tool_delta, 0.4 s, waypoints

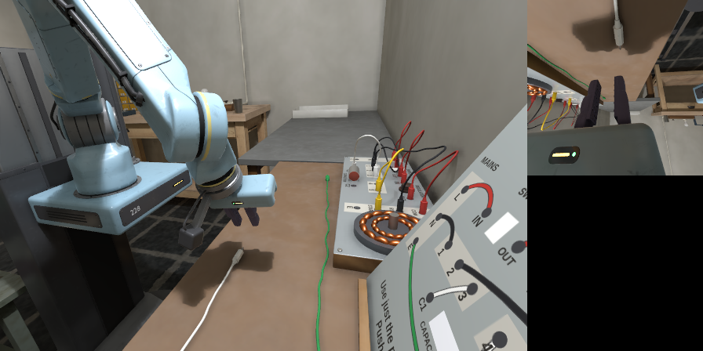R -57 226 394, 18 91 38, -97 9 24, 21. Base. Camera 304, -2 35 94, 100 7 0

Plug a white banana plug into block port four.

R546518501502479524500 B500500500
